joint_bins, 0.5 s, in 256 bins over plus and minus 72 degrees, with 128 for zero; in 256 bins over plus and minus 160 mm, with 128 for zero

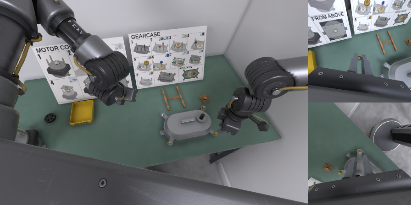R joints 96 31 -115 129 -69 -10 108, 395 -215 133, 1 0 -100, -97 23 -1, 20. L joints 104 18 -128 139 -71 -47 24, 460 188 177, 55 -5 -83, -10 -99 -1, 12. Torso joints 846. Base. Head 11 57. Camera 119 13 678, 53 10 -84, 19 -98 0

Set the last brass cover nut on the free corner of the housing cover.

128 128 128 128 128 128 128 46 115 97 129 114 126 118 131 0 129 128 128 128 128 128
